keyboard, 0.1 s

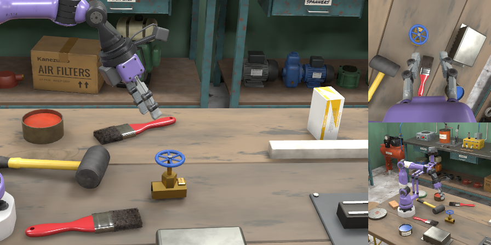R -43 521 999, 46 89 2, 49 -23 -84, 37. Camera 748, 2 48 88, 100 -5 0

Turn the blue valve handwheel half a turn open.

> d9 f15 w6 q1 j3 x1
